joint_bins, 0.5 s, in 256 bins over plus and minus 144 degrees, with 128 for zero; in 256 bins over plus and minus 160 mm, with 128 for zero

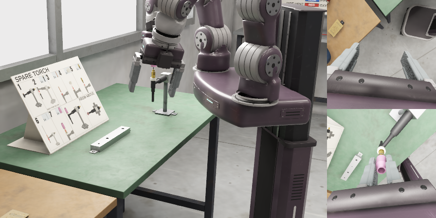R joints 67 16 13 113 0 38 -168, 199 -505 1044, 0 1 -100, -98 -19 0, 23. L joints 22 6 -1 126 22 48 53, 370 248 1137, 17 -23 -96, -98 -3 -17, 94. Torso joints 762. Base. Camera 617 1361 1445, -23 -92 -30, -97 23 3

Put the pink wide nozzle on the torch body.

128 130 130 128 128 124 128 47 128 128 128 128 128 128 128 255 128 128 128 128
